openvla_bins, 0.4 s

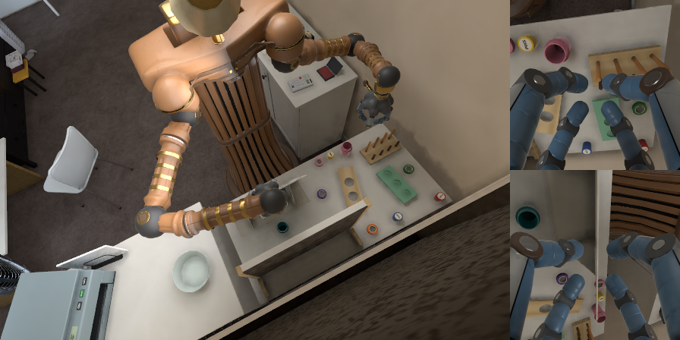R 52 116 1075, -1 7 100, 30 -95 7, 45, tips 0 -32 179, 32 0 179, 0 32 179, -32 0 179. L 555 -242 1245, 16 40 90, 43 -85 30, 30, tips 0 25 179, 25 0 179, 0 -25 178, -25 0 179. Base. Camera 2141, -17 -40 -90

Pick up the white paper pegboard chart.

127 128 138 128 128 128 58 128 128 128 128 128 128 128 128 128 128 128 128 128 128 128 128 128 128 40 128 128 128 128 128 128 128 128 128 128 128 128 128 128 128
